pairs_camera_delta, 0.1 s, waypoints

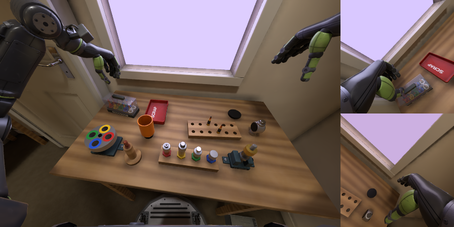R 359 -139 342, 0 70 71, 0 -71 70, 96, tips 15 -12 123, 21 106 124, 4 106 125, -13 107 122, -28 104 102. L -233 -143 455, 3 69 72, -39 67 -63, 31, tips 15 -24 124, 21 -69 126, 4 -69 125, -13 -70 121, -28 -72 109. Camera 412, 0 -70 -72

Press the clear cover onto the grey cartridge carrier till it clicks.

R: position x=+0 y=+0 z=+0 rotation rx=+0.1 ry=+0.0 rz=+0.0 | L: position x=+0 y=-1 z=-1 rotation rx=-0.2 ry=-0.1 rz=+0.2 grip=+1 thumb thumb_x=+0 thumb_y=+0 thumb_z=+0 index index_x=+0 index_y=-1 index_z=+0 middle middle_x=+0 middle_y=+0 middle_z=+0 ring ring_x=+0 ring_y=+0 ring_z=+0 little little_x=+1 little_y=+1 little_z=+0
